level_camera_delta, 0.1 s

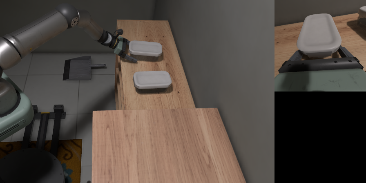R 71 970 1208, 89 45 -3, -3 0 -100, 110. Base. Camera 1662, 6 73 68, 100 -8 0

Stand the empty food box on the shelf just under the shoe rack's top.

R500500500500500500460 B500500500
